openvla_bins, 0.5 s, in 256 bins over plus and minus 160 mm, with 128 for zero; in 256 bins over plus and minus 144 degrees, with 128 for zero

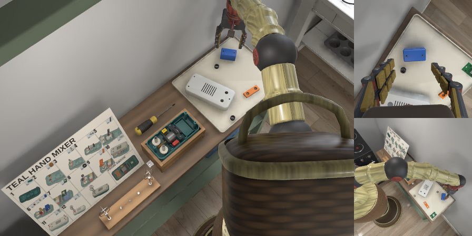R 214 -305 1586, 1 42 91, 98 16 -8, 79. Base. Camera 1439, -1 -41 -91

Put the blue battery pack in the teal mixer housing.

131 131 148 128 128 128 153 128 128 128
